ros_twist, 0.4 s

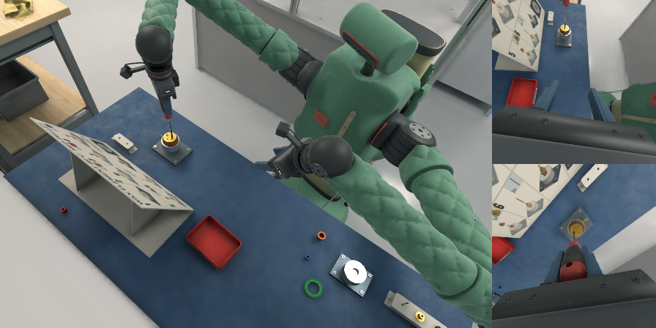R 628 -318 232, 0 0 -100, -32 -95 0, 33. L 547 30 270, 0 -67 -75, -100 0 0, 58. Base. Camera 936 283 900, -43 -36 -82, -73 68 8

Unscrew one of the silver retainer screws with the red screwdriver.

right_twist: {linear: {x: 0.001, y: 0.001, z: 0.000}, angular: {x: -0.02, y: 0.01, z: -2.04}}
right_gripper: {position: 0.000}
left_twist: {linear: {x: 0.000, y: 0.000, z: 0.000}, angular: {x: 0.00, y: 0.00, z: 0.00}}
left_gripper: {position: 0.058}
cmd_vel: {linear: {x: 0.000, y: 0.000}, angular: {z: 0.000}}
